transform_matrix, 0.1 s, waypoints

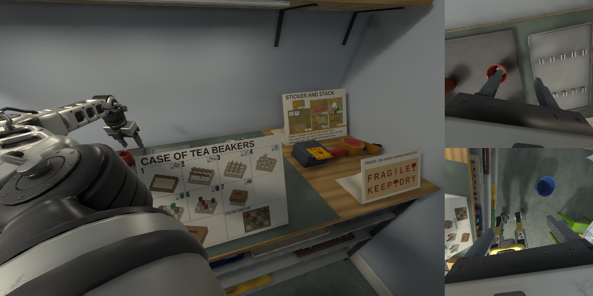R 358 -185 402, 0 0 -100, 0 -100 0, 110. L 138 769 116, 16 16 -97, 71 -71 0, 66. Base. Head 52 36. Camera 94 69 527, 49 63 -59, 79 -61 0
right matrix: 1.000 0.000 0.000 0.358 0.000 -1.000 0.000 -0.185 0.000 0.000 -1.000 0.402; gripper: 0.110
left matrix: 0.687 0.709 0.159 0.138 0.691 -0.705 0.160 0.769 0.225 0.000 -0.974 0.116; gripper: 0.066
base: 0.000 0.000 0.000
head: 0.909 0.636

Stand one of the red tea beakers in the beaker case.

right matrix: 1.000 0.000 0.000 0.358 0.000 -1.000 0.000 -0.186 0.000 0.000 -1.000 0.403
left matrix: 0.667 0.732 0.140 0.097 0.716 -0.682 0.148 0.796 0.204 0.001 -0.979 0.110
head: 0.904 0.635
